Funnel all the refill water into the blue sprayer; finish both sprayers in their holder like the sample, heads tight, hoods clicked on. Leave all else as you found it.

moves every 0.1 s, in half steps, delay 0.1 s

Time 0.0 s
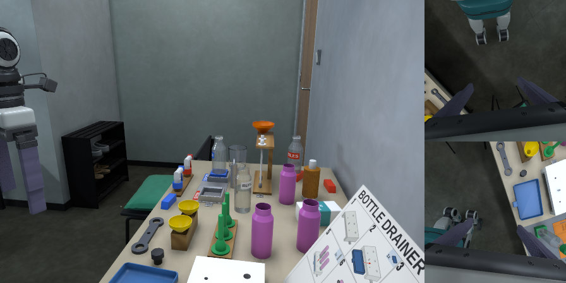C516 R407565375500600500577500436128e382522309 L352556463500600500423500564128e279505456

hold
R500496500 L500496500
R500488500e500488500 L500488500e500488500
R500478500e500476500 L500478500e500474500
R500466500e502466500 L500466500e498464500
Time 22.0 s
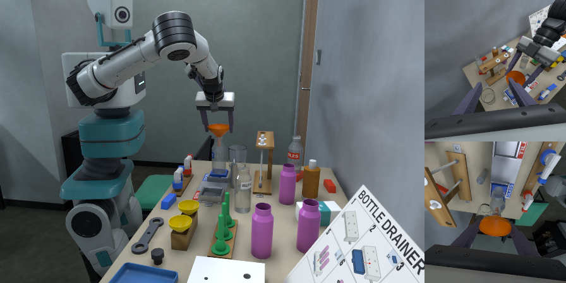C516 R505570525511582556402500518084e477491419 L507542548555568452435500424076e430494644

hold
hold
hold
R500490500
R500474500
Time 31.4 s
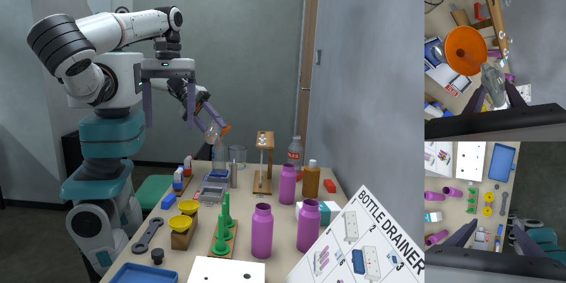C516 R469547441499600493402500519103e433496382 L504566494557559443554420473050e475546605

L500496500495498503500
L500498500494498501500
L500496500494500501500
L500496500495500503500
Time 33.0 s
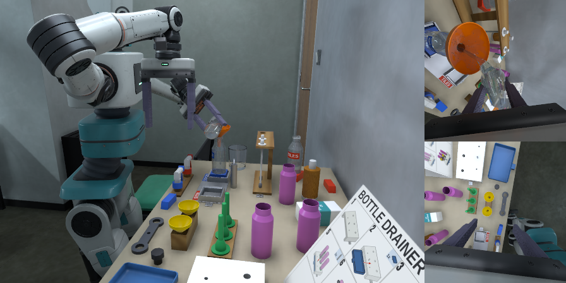C516 R469547441499600493402500519103e433496382 L504564494553554434561422486050e469555608

L498496500494500501500
L500496498495500503500e491516498
L500498498495500503500e488524495
L500498500e489522497
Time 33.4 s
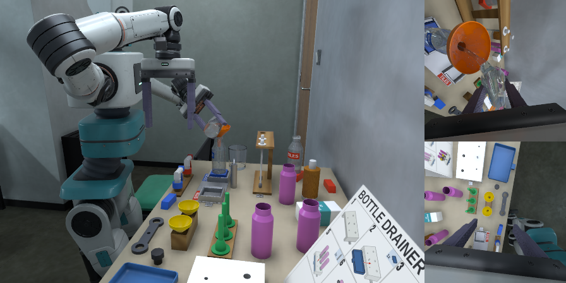C516 R469547441499600493402500519103e433496382 L503563494552552432563423489050e467558608

L500496500496500501500
L500496500494500501500
L500496500495500503500
L500496500495500503500
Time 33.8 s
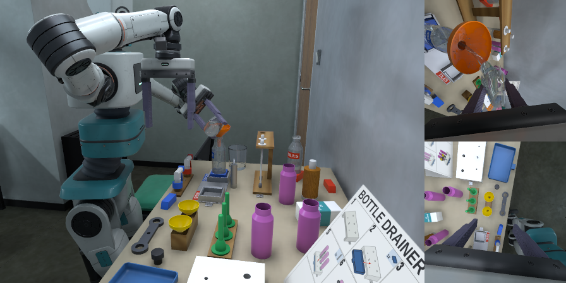C516 R469547441499600493402500519103e433496382 L503562494551550430564424492050e465560609

L500496500494500501500
L498498500494500501500
L498496500495500503500
L500496500495500503500
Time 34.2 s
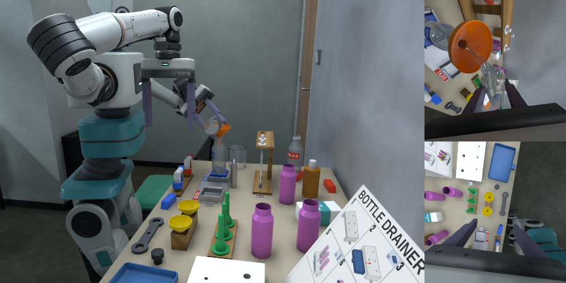C516 R469547441499600493402500519103e433496382 L503561494550548428566425495050e464561610

L500496500495500503500
L500496500
L500496500494500501500
L500494500494500501500e488514501
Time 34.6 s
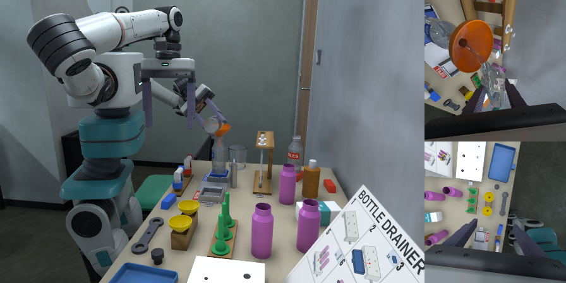C516 R469547441499600493402500519103e433496382 L503561494549546427567426498050e463562611

L500494502495500503500e487520497
L500494502493500504500e485520498
L500496502491500504500
L499492502489500505500
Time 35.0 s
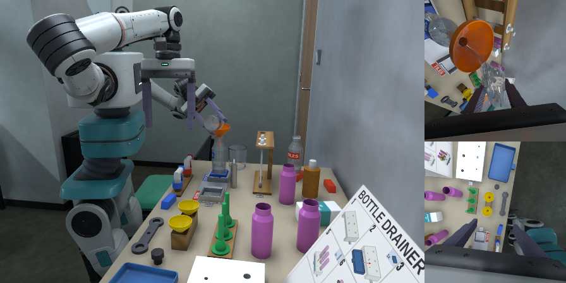C516 R469547441499600493402500519103e433496382 L503559494548544424569427502050e460565611

L499490504487502505500
L499488504485502508500
L502488508484500508500
L502486510482502509500
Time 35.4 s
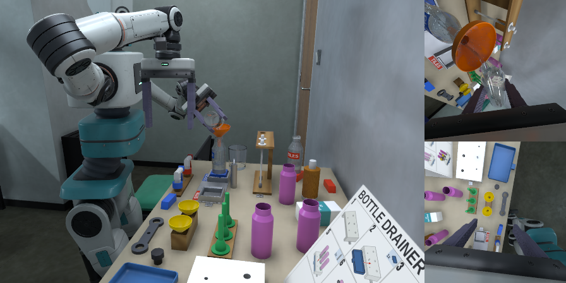C516 R469547441499600493402500519103e433496382 L503557495545538419573432509050e456567614

L501486512482502509500
L501484512480502509500
L501484512478504510500
L502484514476504510500
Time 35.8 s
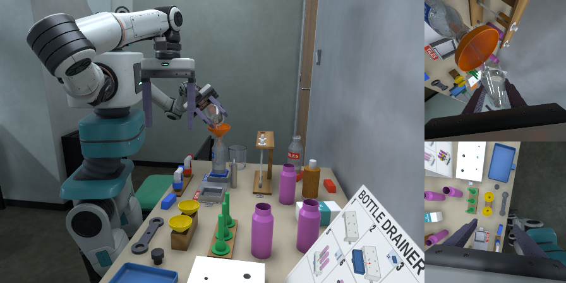C516 R469547441499600493402500519103e433496382 L504554498541528413578440517050e450568619

L501484512478502510500e477496524
L501488510482502509500
L500490506485504506500
L501492506487502505500
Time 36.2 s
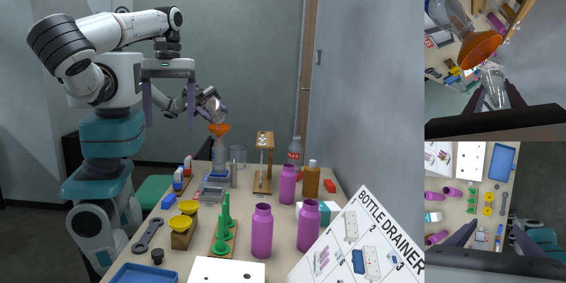C516 R469547441499600493402500519103e433496382 L504551500538518409582448524050e446567623

hold
L500498500498500500500
hold
L500500500
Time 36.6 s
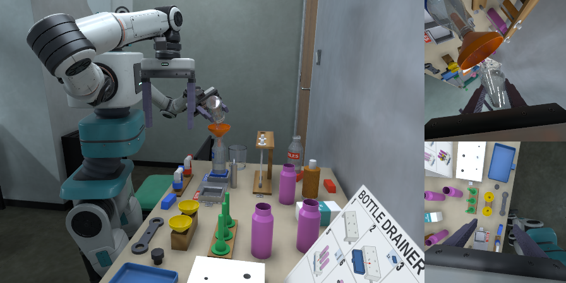C516 R469547441499600493402500519103e433496382 L504550500537515408583450525050e445567624

hold
hold
hold
hold
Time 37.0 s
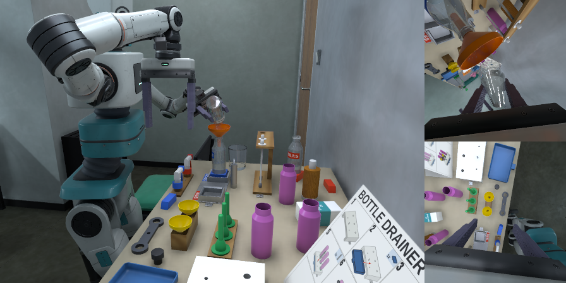C516 R469547441499600493402500519103e433496382 L504550500537515408583450525050e445567624

hold
hold
hold
L498510492513498495500
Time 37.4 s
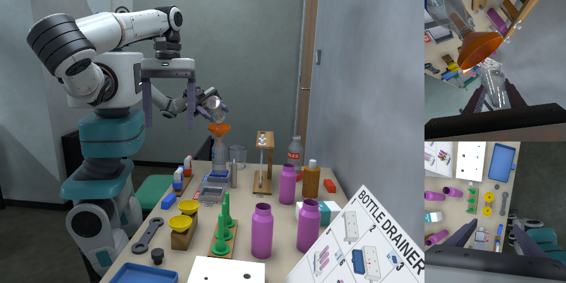C516 R469547441499600493402500519103e433496382 L504550500537515408583450525050e445567624

L498522484530496486500
L497534472548494477500
L498544468561492472500e574490436
L500546475564494469500e580474434
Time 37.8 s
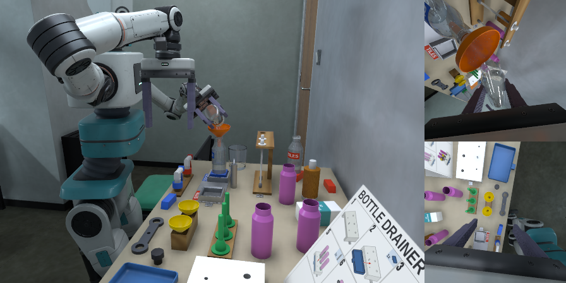C516 R469547441499600493402500519103e433496382 L503557495545537419573432509050e456567614

L501546489564496469500e574466436
L503542503568498466500e572456436
L505536511570502466500e568446435
L505534511566504469500e558446436
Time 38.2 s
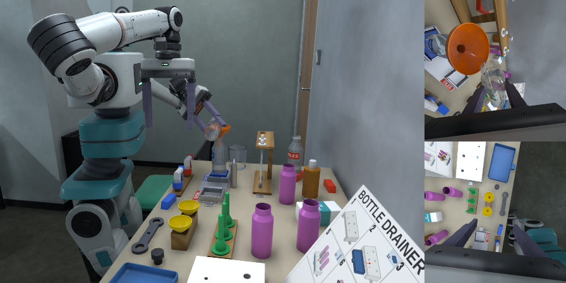C516 R469547441499600493402500519103e433496382 L504566494558559444553420471050e471558600

L504534509563506472500
L504538509565510473500
L503540505563512474500e541432434
L506532499546508480500e536424447
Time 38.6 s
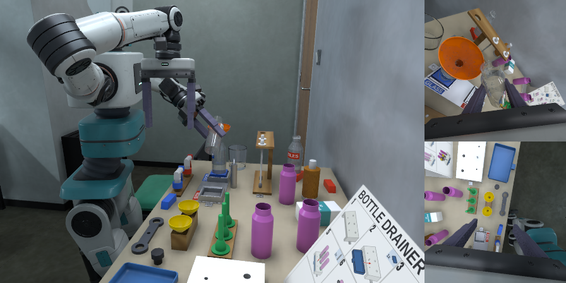C516 R469547441499600493402500519103e433496382 L505574496569565470533434432050e481546586

L513524486530506486500e524440457
L526526458525516485500e515460453
L540530432529528478500e510466442
L547534416536538472500e509448430
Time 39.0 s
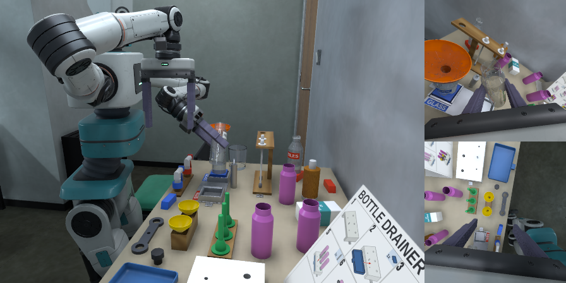C516 R469547441499600493402500519103e433496382 L511580488576561476515448416050e485535574

L549538409544546468500e504448427
L551540407546552472500e497464433
L547546408546554478500e492478438
L541558417543550483500e489496447
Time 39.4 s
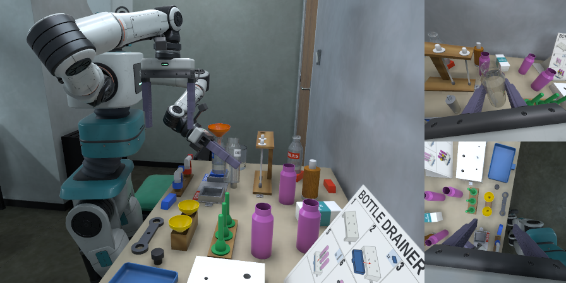C516 R469547441499600493402500519103e433496382 L522589468578554468474481405050e484526558

L532568432536542489500e487520458
L516568459522526497500
L504562483508512500500
L497542497
